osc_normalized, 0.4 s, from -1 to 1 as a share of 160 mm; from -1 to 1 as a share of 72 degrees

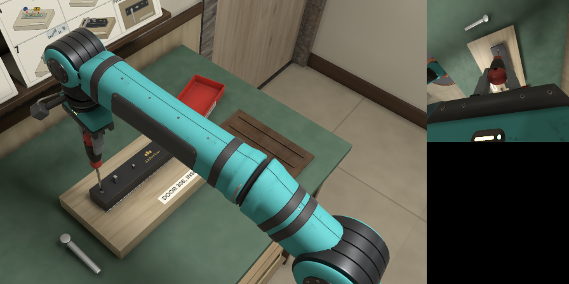R 815 117 267, 0 0 -100, 100 -4 0, 31. Base. Camera 250 427 992, 41 -52 -75, -72 -69 8

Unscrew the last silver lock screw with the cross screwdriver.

[0.002, -0.001, -0.033, -0.001, 0.002, -0.404, 0.61, 0.000, 0.000, 0.000]
